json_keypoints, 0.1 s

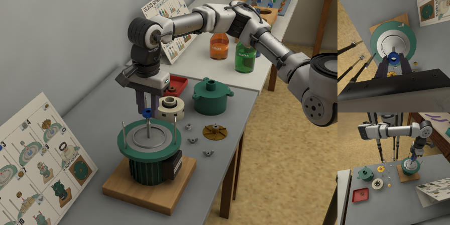R 683 142 263, 1 0 -100, 100 -8 1, 30. Base. Camera 296 899 845, 33 -75 -57, -92 -39 -1
{"arm": {"points": [682.0, 141.4, 382.6, 658.3, 143.5, 262.3, 708.5, 139.6, 262.9]}, "base": [0.0, 0.0, 0.000]}

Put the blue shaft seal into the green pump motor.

{"arm": {"points": [682.0, 141.5, 374.6, 660.4, 143.3, 254.3, 706.5, 139.8, 254.8]}}
